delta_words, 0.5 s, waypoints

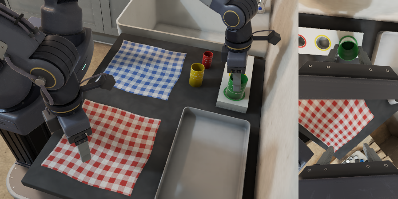R -158 533 371, 0 100 0, 52 1 -85, 81. L 262 595 628, 19 98 -6, -31 0 -95, 50. Base. Camera 676, 0 73 68, 100 0 0

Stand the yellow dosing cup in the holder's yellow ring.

R right 0 L down 1 tipaway 0 open 16 B500500500
